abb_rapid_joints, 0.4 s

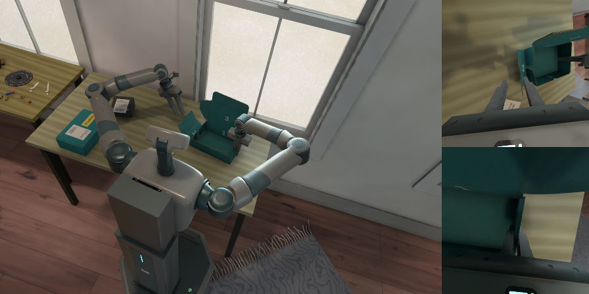R joints 101 34 -108 110 94 -75 77, 574 -139 804, 0 0 -100, -5 -100 0, 9. L joints 91 55 -78 104 111 -84 47, 589 241 931, -3 -44 -90, -5 -90 44, 44. Torso joints 570. Base. Camera -504 -365 2178, 61 18 -77, 41 -91 11
T_ROB_R: MoveAbsJ [100.9,34.1,-107.8,109.6,94.3,-75.3,76.6], vmax, fine, tool0;
T_ROB_R: g_MoveTo 8.9;
T_ROB_L: MoveAbsJ [91.0,54.7,-77.6,103.5,110.8,-83.8,47.2], vmax, fine, tool0;
T_ROB_L: g_MoveTo 44.0;
Set_torso [569.6];
Set_base [0.0,0.0,0.0];

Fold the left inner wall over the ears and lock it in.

T_ROB_R: MoveAbsJ [101.3,34.2,-107.6,109.6,94.8,-75.7,76.5], vmax, fine, tool0;
T_ROB_R: g_MoveTo 0.0;
T_ROB_L: MoveAbsJ [83.6,59.5,-78.5,101.4,114.6,-74.4,36.6], vmax, fine, tool0;
Set_torso [564.3];
Set_base [-0.1,0.0,0.0];
